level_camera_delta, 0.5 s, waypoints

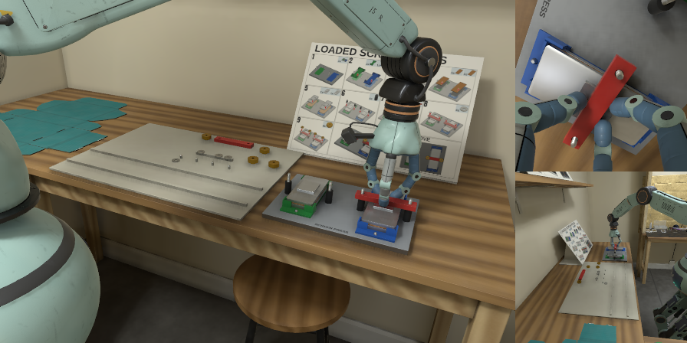R 254 370 700, -3 100 -6, 41 7 91, 23, tips 0 -24 147, 13 11 146, -14 11 145. Base. Camera 424, 1 42 91, 100 -3 0

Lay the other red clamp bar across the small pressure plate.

R500498500500500500512t500498500i509502501m492502501
